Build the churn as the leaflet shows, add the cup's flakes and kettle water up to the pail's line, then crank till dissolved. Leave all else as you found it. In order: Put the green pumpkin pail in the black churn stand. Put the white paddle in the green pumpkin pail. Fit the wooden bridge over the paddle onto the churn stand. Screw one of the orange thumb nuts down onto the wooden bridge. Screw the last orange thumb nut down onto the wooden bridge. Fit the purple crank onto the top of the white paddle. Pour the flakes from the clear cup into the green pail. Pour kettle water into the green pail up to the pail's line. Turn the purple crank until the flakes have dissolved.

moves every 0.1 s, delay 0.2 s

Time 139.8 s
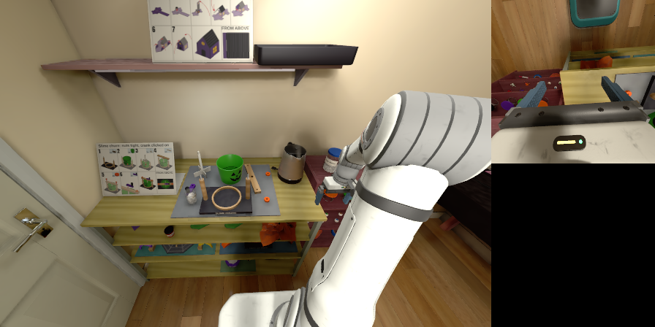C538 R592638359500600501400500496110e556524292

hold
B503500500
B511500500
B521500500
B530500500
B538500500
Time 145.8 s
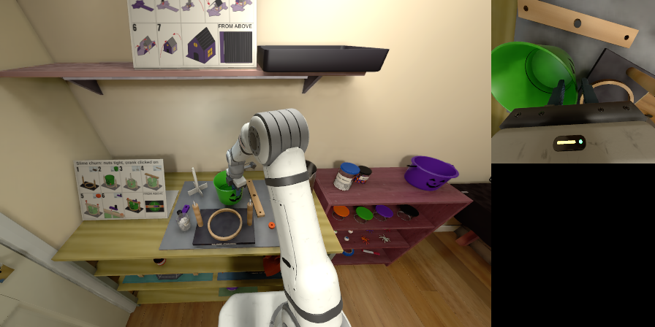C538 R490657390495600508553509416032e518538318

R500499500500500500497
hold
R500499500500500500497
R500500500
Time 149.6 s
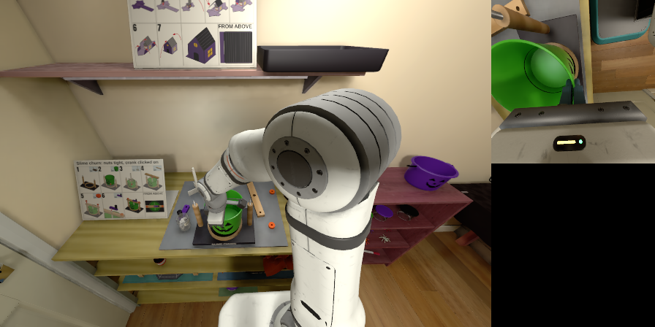C538 R478645337501599510496510401002e522521281

hold
hold
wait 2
R499503503
R498507505500500499500
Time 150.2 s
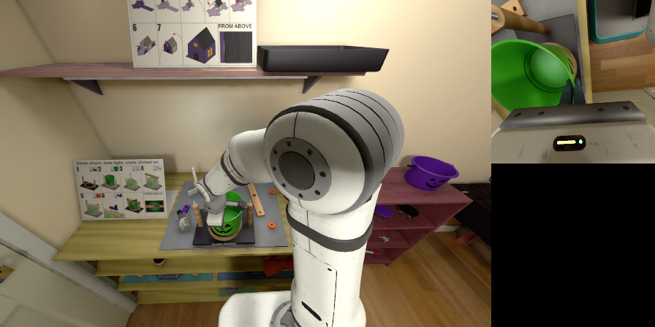C538 R478645337500600510496510401002e522521281

R497511504
R498513502
R500513500
R500511500
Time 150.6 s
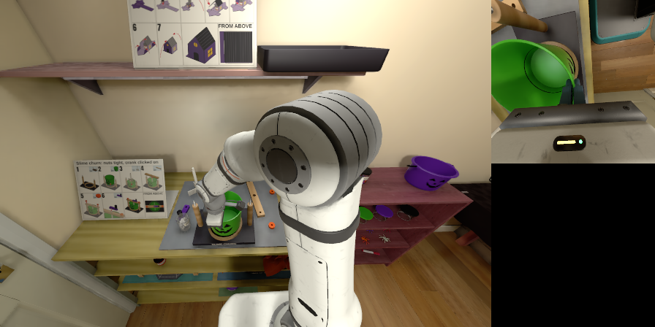C538 R477649339501600509496509401002e519523284

R501509501
hold
hold
R501502503
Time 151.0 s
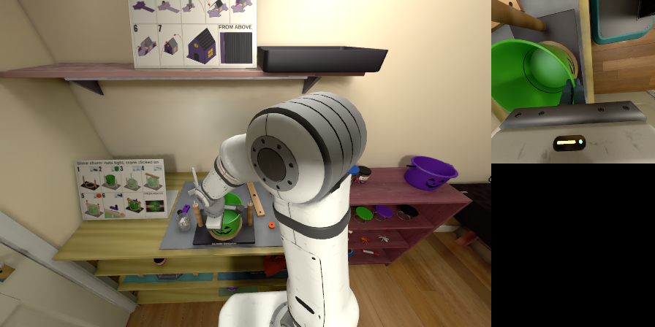C537 R477651339502599511496512401002e518523286

R501499503
R500496503
R499496502
R498498500
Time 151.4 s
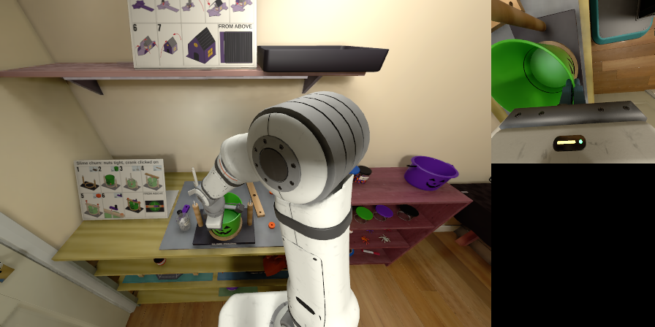C538 R477650339501599510496510401002e519523285

R498501499
R499504499
R500506500
R500506500
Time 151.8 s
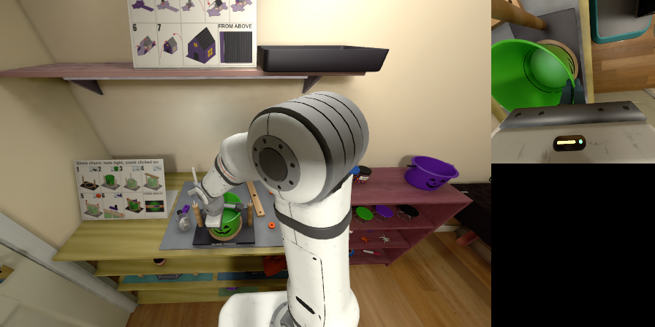C538 R476650339501600509496509401002e518523285

R500504500
R500502500
hold
hold
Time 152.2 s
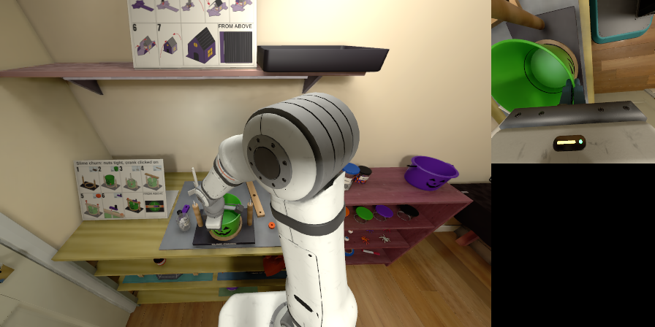C538 R476652339501600510496510401002e517524286

hold
R500500500500500500524
hold
hold
hold
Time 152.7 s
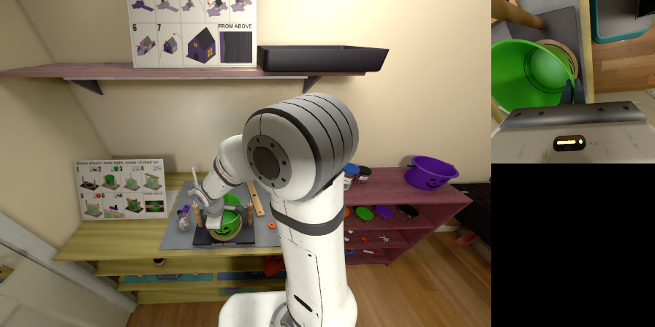C538 R476652339501600510496510401011e517524287

hold
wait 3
R500494500
R500487500
R500476500
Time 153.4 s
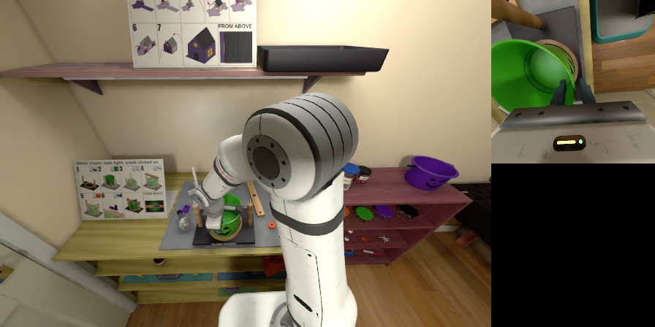C538 R476652339501600510496510401026e517524286

R498470503499501500510
R490473518499506500500
R481481534499511500500
R473489547498515500500
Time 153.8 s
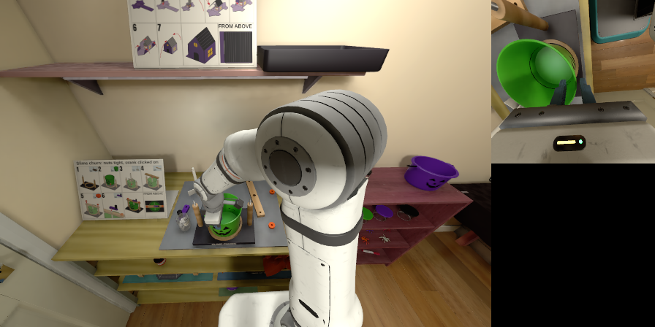C538 R474641342501600509493509401036e521522283

R470492552498517501500
R469493553499518501500
R469493554499518501500
R468493554499518501500
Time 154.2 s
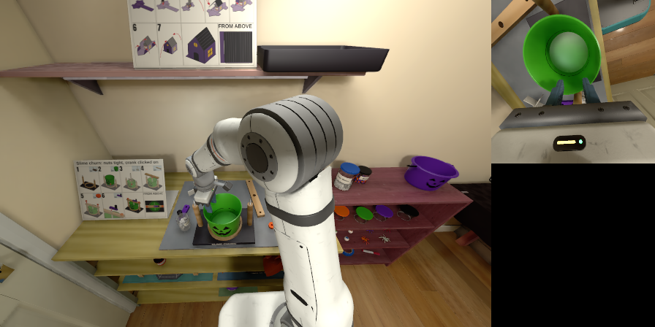C538 R465637359502600506473506404036e511528296

R468494555499518501500
R468493555499518501500
R468493555499518502500
R468493555499518502500
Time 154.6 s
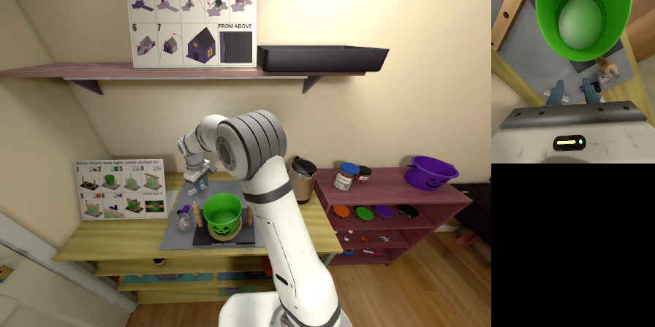C538 R452634381503600503449504414036e501541313

R468493554500518502500
R472494548500516501500
R477495540500513501500
R483496529500509501500
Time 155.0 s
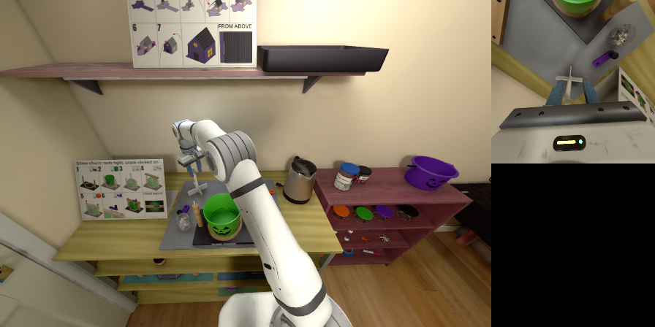C538 R439632403501600500429501430036e491562329

R488497519501506501500
R494497509501503501500
hold
hold
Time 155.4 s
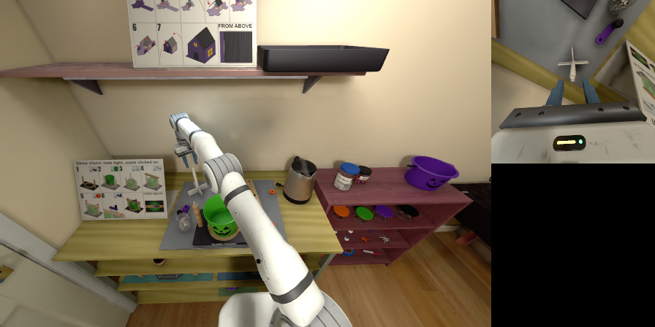C538 R432631413501600500421500439036e486581338

hold
hold
R501506499
R503513498
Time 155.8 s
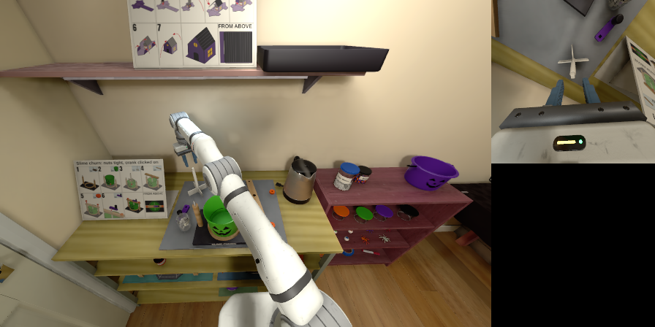C538 R432630414500600500421500439036e486581338

R503519498
R502523498
R501525499
R501525499
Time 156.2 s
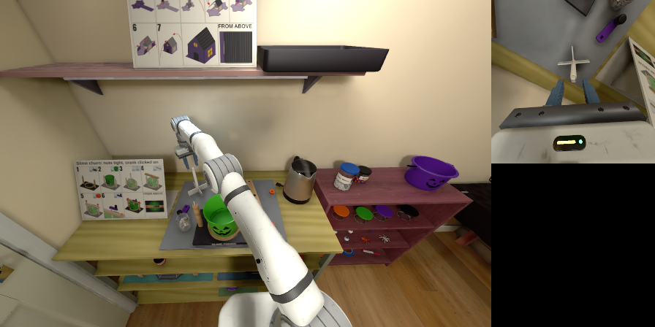C538 R433638413500600500421500439036e487577337

R500520500
R500514500
R500507500
hold
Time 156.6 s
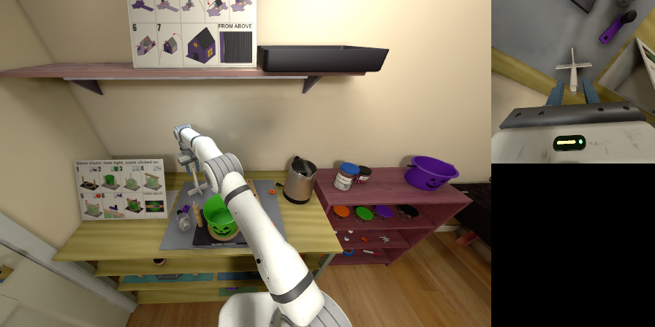C538 R433646413500600500421500439036e487578337

hold
R500499500500500500474
hold
hold
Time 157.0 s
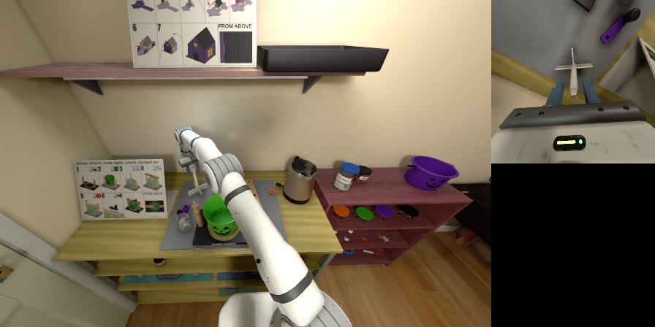C538 R433647413500600500421500439035e487578337

hold
hold
hold
hold
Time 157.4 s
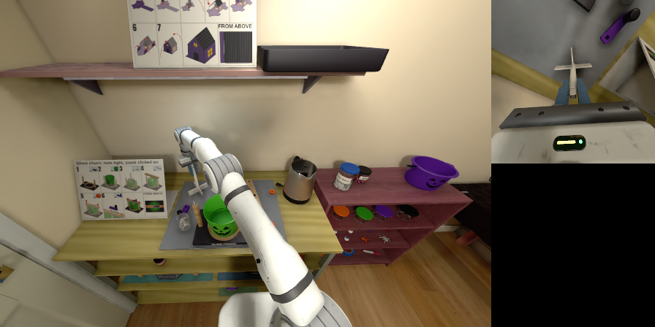C538 R433647413500600500421500439014e487578337

hold
R500492500
R500482499
R500466499
R502454497500501500500
R507448491500504500500
R514449482500507500500
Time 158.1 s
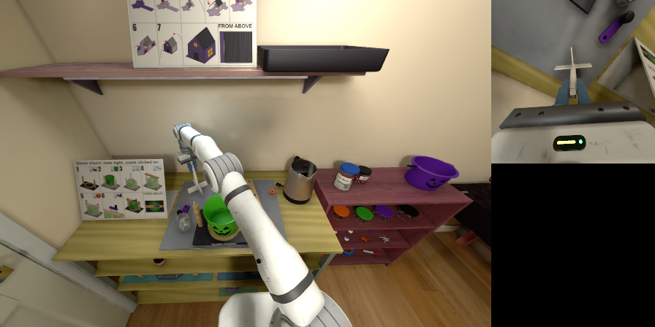C538 R433637413500600500421500439014e487576336

R522452473500510500500
R527457466500512500500
R530464462500514500500
R532471459500514500500
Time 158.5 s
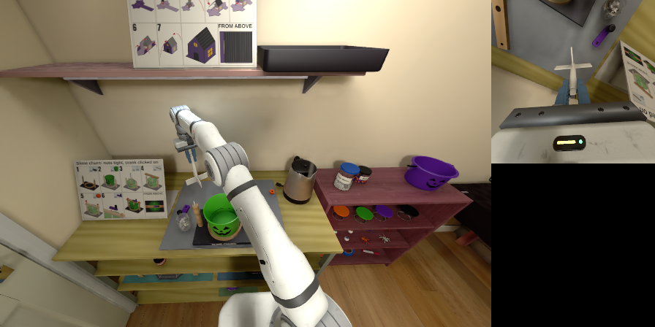C538 R440617405500600500415500448014e495556326

R534480457499514500500
R536486455499514500500
R538491453499514499500
R538493452500513499500
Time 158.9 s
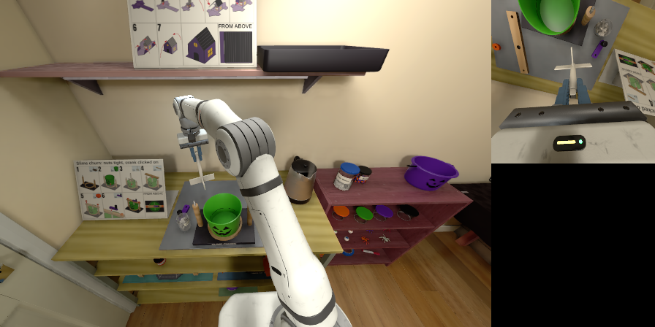C538 R453607388499600500406499466014e507536309

R538496452500513500500
R536498454499513500500
R531505461499511500500
R524514470499509499500
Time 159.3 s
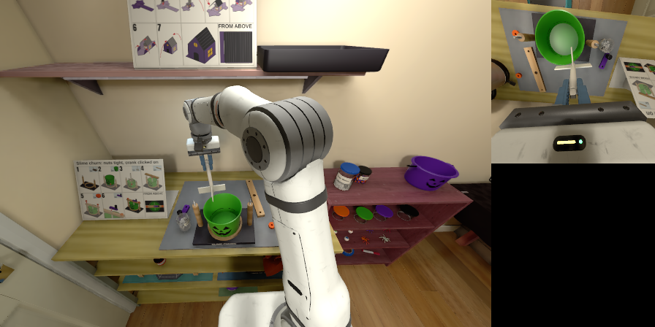C538 R469604369499600501401499485014e521524290

R515528481499506499500
R507538491
R502545497
R500547500500500500500
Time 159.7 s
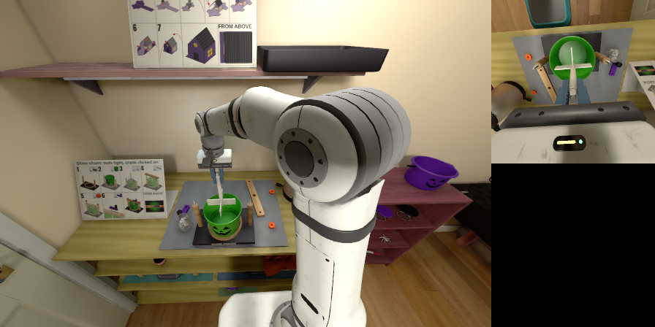C538 R477612358500600500400500496014e525522284

R500545500
R500540500
R500529500
R500518500
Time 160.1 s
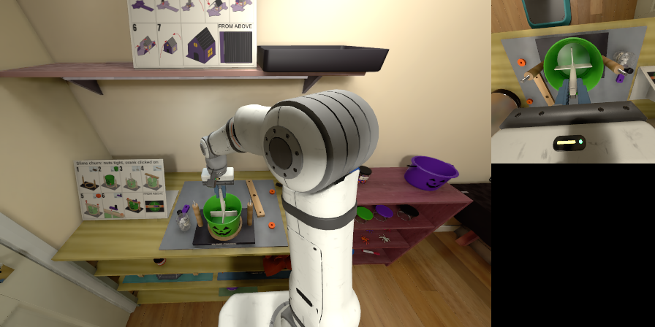C538 R478631357500600500400500497014e521524291

R500508499
hold
R500499500
hold
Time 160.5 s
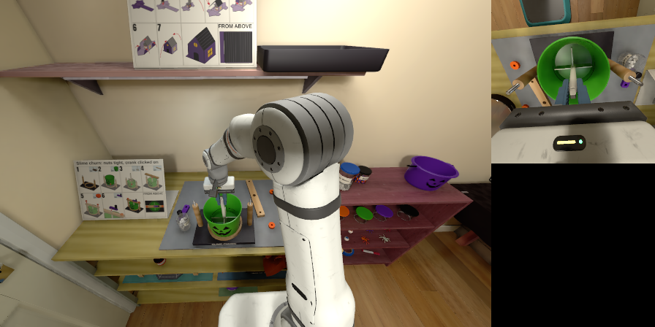C538 R478638357500600500400500497014e519525293

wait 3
R500503499
R500506498
R500508498
R500507499500500500516
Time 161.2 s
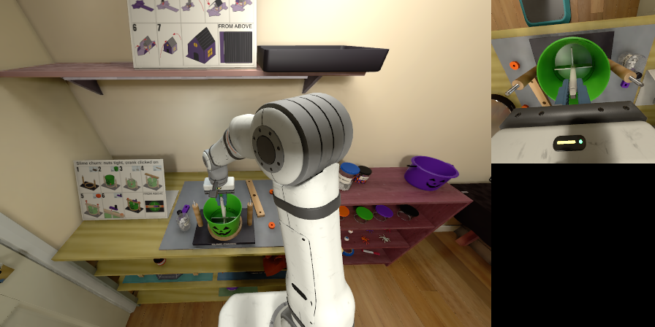C538 R478639357500600500400500497014e519525293

hold
R500502500
hold
hold
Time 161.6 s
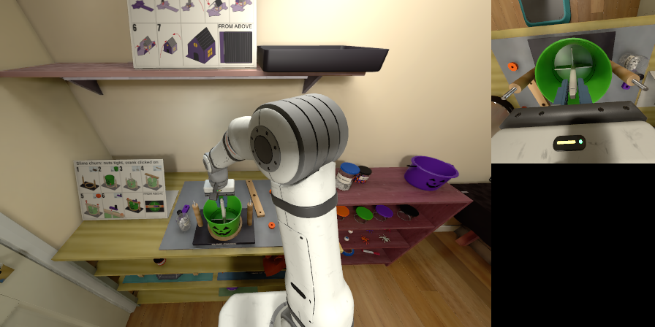C538 R478641357500600500400500497030e518526294

hold
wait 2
R500493500
R500486500
R501475500
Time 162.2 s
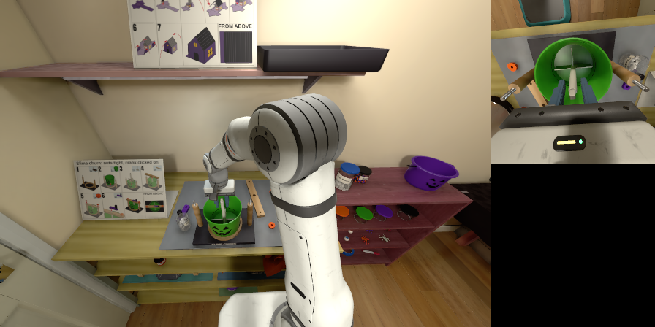C538 R478640357500600500400500497030e519526294

R502469501500500500526
R509473508500499500500
R519486516500498500500
R532502528500496500500
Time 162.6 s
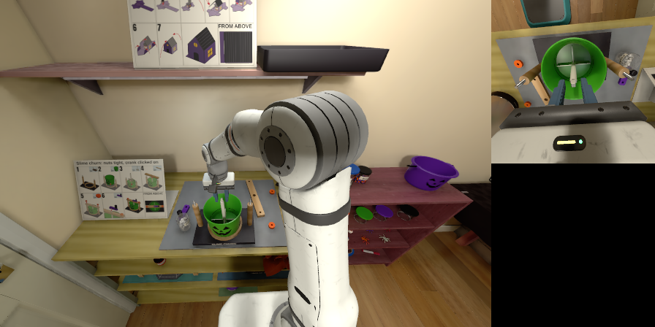C538 R479629358500600500400500496035e522524290

R541514536500495500500
R544522539500495500500
R542526537500495500500
R538532533500495499500
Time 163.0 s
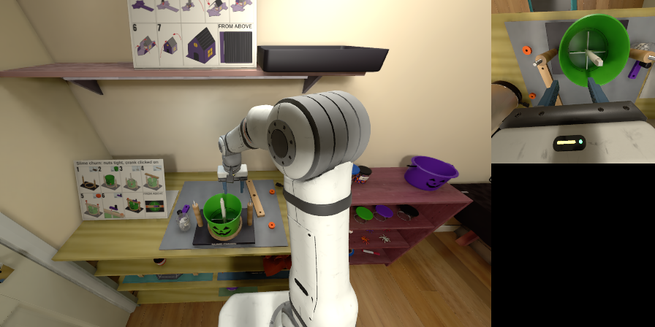C538 R494633371499600500401499490056e525526297

R534537530500495499500
R530545527501495500500
R526549524501495500500
R522547519501495500500
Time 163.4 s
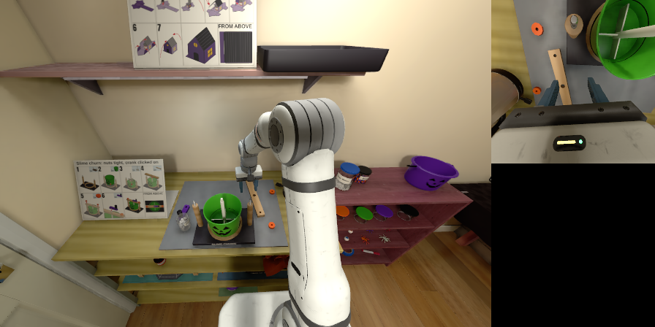C538 R509649384500600499401500483056e527533312

R517541515500496500500
R511529509
R507518506501499499500
R503508503501499499500
